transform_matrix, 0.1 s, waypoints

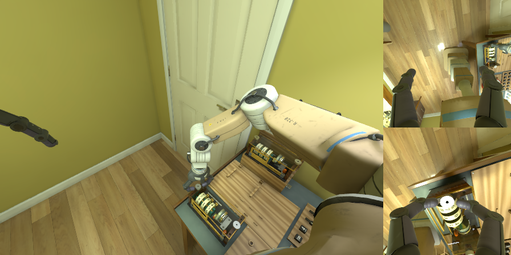R 382 -245 83, 0 0 -100, -17 -99 0, 33, tips 0 -25 130, 0 25 130. L 401 160 530, 0 0 -100, 0 -100 0, 126, tips 0 75 146, 0 -74 147. Base. Head -30 40. Camera 90 -43 737, 66 -38 -65, -50 -87 0
right matrix: 0.985 -0.172 -0.003 0.382 -0.172 -0.985 0.000 -0.245 -0.003 0.001 -1.000 0.083; gripper: 0.033; thumb: 0.000 -0.025 0.130; index: 0.000 0.025 0.130
left matrix: 1.000 -0.001 -0.002 0.401 -0.001 -1.000 0.002 0.160 -0.002 -0.002 -1.000 0.530; gripper: 0.126; thumb: 0.000 0.075 0.146; index: 0.000 -0.074 0.147
base: 0.000 0.000 0.000
head: -0.519 0.700

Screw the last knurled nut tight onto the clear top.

right matrix: 0.947 0.322 -0.004 0.382 0.322 -0.947 0.000 -0.246 -0.004 -0.001 -1.000 0.083; gripper: 0.022; thumb: 0.000 -0.018 0.130; index: 0.000 0.020 0.130
left matrix: 1.000 0.000 -0.002 0.401 0.000 -1.000 0.001 0.161 -0.002 -0.001 -1.000 0.530
head: -0.502 0.692
